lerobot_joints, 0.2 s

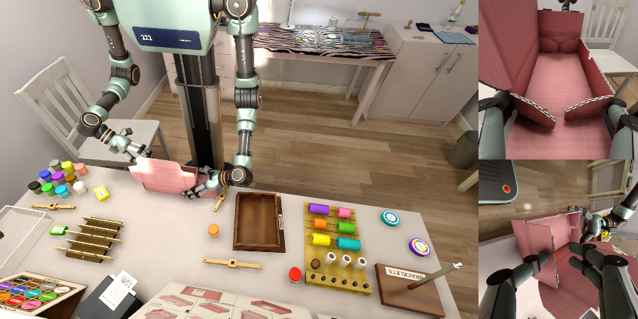R joints -14 8 103 57 -86 -88, 345 -94 113, 4 77 -64, 3 64 77, 28, tips 0 -23 145, 12 23 147, -12 23 147. L joints 1 7 61 74 -83 -28, 360 86 24, -3 -91 -41, -100 3 0, 115, tips 0 71 145, 12 -61 149, -12 -62 147. Torso joints 805. Base. Camera 905 373 817, -66 -10 -74, -16 99 1
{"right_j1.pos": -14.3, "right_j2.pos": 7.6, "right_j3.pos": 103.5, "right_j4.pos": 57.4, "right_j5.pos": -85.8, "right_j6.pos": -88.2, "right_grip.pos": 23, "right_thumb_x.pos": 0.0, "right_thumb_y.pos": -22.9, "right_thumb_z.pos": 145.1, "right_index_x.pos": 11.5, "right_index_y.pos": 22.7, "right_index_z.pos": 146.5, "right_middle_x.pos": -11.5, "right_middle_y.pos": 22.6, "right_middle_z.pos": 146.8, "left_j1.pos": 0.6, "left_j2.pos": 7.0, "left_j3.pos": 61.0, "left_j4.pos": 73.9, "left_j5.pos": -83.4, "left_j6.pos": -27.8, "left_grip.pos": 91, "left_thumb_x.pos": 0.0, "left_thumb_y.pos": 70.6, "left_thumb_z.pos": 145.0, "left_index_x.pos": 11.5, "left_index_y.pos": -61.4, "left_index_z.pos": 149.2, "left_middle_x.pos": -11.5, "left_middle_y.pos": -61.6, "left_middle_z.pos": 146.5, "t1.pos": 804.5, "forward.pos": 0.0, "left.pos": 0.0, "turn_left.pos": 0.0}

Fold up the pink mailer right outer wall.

{"right_j1.pos": -12.2, "right_j2.pos": 15.3, "right_j3.pos": 102.3, "right_j4.pos": 61.7, "right_j5.pos": -87.2, "right_j6.pos": -88.1, "right_grip.pos": 22, "right_thumb_x.pos": 0.0, "right_thumb_y.pos": -22.0, "right_thumb_z.pos": 145.1, "right_index_x.pos": 11.5, "right_index_y.pos": 22.8, "right_index_z.pos": 146.5, "right_middle_x.pos": -11.5, "right_middle_y.pos": 22.6, "right_middle_z.pos": 146.8, "left_j1.pos": 0.5, "left_j2.pos": 6.8, "left_j3.pos": 61.1, "left_j4.pos": 73.7, "left_j5.pos": -83.4, "left_j6.pos": -27.9, "left_grip.pos": 79, "left_thumb_x.pos": 0.0, "left_thumb_y.pos": 49.0, "left_thumb_z.pos": 149.5, "left_index_x.pos": 11.5, "left_index_y.pos": -43.2, "left_index_z.pos": 151.8, "left_middle_x.pos": -11.5, "left_middle_y.pos": -35.6, "left_middle_z.pos": 148.4, "t1.pos": 804.5, "forward.pos": 0.0, "left.pos": 0.1, "turn_left.pos": 0.0}
